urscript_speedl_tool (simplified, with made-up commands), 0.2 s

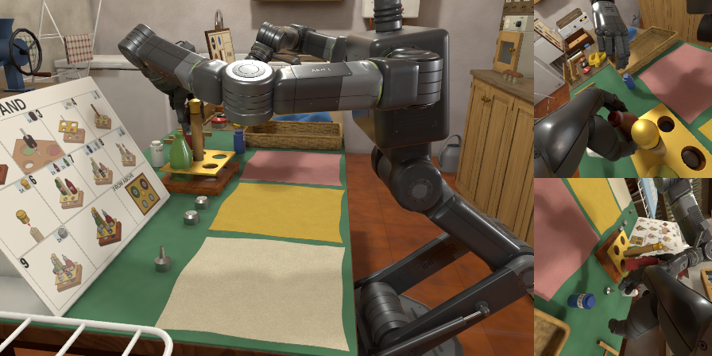R -84 244 1211, -46 88 9, -20 0 -98, 53, tips 15 13 124, 24 81 125, 6 81 125, -10 40 66, -22 39 60. L -186 252 1041, 20 98 -6, -32 1 -95, 44, tips 15 -14 124, 23 -73 125, 6 -73 125, -10 -43 56, -22 -42 50. Base. Camera 385, 0 36 93, 100 0 0

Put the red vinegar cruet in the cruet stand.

right: speedl(in_tool([0.000, 0.000, 0.000, 0.00, 0.00, 0.00]), a=5)
right: rq_move(115)
right: set_thumb([0.000, 0.000, 0.000])
right: set_index([0.000, 0.000, 0.000])
right: set_middle([0.000, 0.000, 0.000])
right: set_ring([0.000, 0.000, 0.000])
right: set_little([0.000, 0.000, 0.000])
left: speedl(in_tool([0.000, 0.001, 0.010, -0.03, -0.01, -0.01]), a=5)
left: rq_move(176)
left: set_thumb([0.000, 0.000, 0.000])
left: set_index([0.000, 0.000, 0.000])
left: set_middle([0.000, 0.000, 0.000])
left: set_ring([0.000, 0.000, 0.000])
left: set_little([0.000, 0.000, 0.000])
set_base([0.000, 0.000, 0.00])
